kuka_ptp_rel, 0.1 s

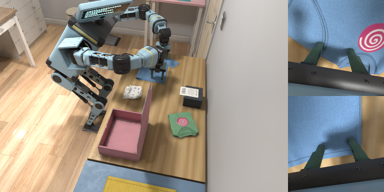R joints 138 23 -107 84 -78 79 -33, 586 -119 798, 0 -1 -100, 100 1 0, 61. L joints 133 26 -100 83 -83 85 -34, 592 132 798, 0 1 -100, -100 1 0, 61. Torso joints 266. Base. Camera 670 -1309 1813, -10 69 -71, 98 18 4

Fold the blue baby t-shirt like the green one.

R: PTP_REL {A1 -0.10, A2 0.00, A3 -0.04, A4 0.01, A5 -0.08, A6 -0.09, A7 0.02}
L: PTP_REL {A1 -0.09, A2 -0.01, A3 -0.04, A4 0.01, A5 -0.08, A6 -0.09, A7 0.02}
